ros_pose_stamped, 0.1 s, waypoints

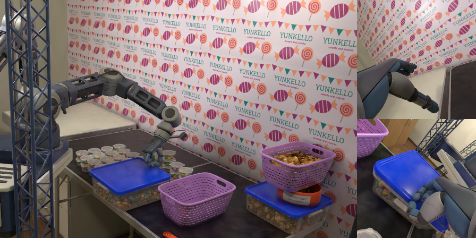R 303 -541 86, -14 -8 -99, -71 70 4, 2, tips 15 26 91, 16 44 91, 6 37 56, -8 36 49. L 719 -59 197, 44 -49 -75, -82 11 -56, 81, tips 13 11 103, 18 -89 104, 3 -89 105, -11 -90 102. Camera -1113 -718 688, 96 6 -27, 8 -99 7
right_pose: {position: {x: 0.3030, y: -0.5411, z: 0.0858}, orientation: {x: 0.384, y: -0.920, z: 0.011, w: 0.079}}
right_gripper: {position: 0.0016}
right_thumb: {thumb_x: 0.0151, thumb_y: 0.0261, thumb_z: 0.0906}
right_index: {index_x: 0.0159, index_y: 0.0439, index_z: 0.0910}
right_middle: {middle_x: 0.0056, middle_y: 0.0366, middle_z: 0.0558}
right_ring: {ring_x: -0.0083, ring_y: 0.0357, ring_z: 0.0488}
left_pose: {position: {x: 0.7187, y: -0.0586, z: 0.1965}, orientation: {x: -0.567, y: 0.745, z: -0.350, w: 0.031}}
left_gripper: {position: 0.0806}
left_thumb: {thumb_x: 0.0127, thumb_y: 0.0105, thumb_z: 0.1032}
left_index: {index_x: 0.0177, index_y: -0.0890, index_z: 0.1043}
left_middle: {middle_x: 0.0033, middle_y: -0.0895, middle_z: 0.1053}
left_ring: {ring_x: -0.0106, ring_y: -0.0901, ring_z: 0.1021}

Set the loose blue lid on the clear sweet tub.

right_pose: {position: {x: 0.3049, y: -0.5443, z: 0.0796}, orientation: {x: 0.385, y: -0.919, z: -0.002, w: 0.084}}
right_gripper: {position: 0.0000}
right_thumb: {thumb_x: 0.0150, thumb_y: 0.0293, thumb_z: 0.0898}
right_index: {index_x: 0.0172, index_y: 0.0395, index_z: 0.0883}
right_middle: {middle_x: 0.0056, middle_y: 0.0367, middle_z: 0.0559}
right_ring: {ring_x: -0.0083, ring_y: 0.0357, ring_z: 0.0487}
left_pose: {position: {x: 0.7186, y: -0.0580, z: 0.1971}, orientation: {x: -0.568, y: 0.745, z: -0.349, w: 0.027}}
left_thumb: {thumb_x: 0.0116, thumb_y: 0.0101, thumb_z: 0.1036}
